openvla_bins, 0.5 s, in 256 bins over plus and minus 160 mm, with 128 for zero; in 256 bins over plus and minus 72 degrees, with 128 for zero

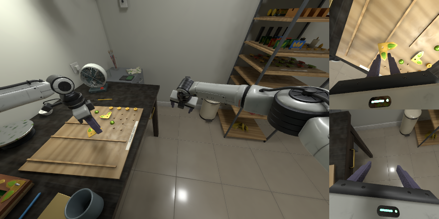R 104 -8 687, 7 31 95, 93 33 -17, 96. L -341 99 562, 9 73 68, -62 -49 61, 26. Base. Camera 529, 0 -76 -65

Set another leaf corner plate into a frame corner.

128 128 128 128 128 128 191 52 179 71 125 99 111 0 128 128 128
